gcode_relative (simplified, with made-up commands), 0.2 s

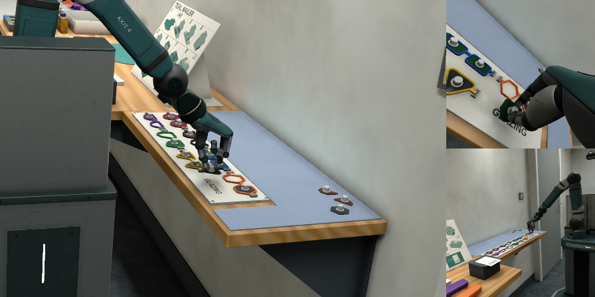R 64 -413 52, 0 -4 -100, -3 -100 4, 3, tips 15 33 124, 16 56 126, 7 45 63. Base. Camera -1422 203 653, 87 -37 -33, -36 -93 11

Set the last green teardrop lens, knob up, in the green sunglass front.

G91 G1 X0.0 Y0.0 Z0.0 A0.0 B0.0 C0.0 S0.4
M100 (base) 55.2 0.0 -0.1
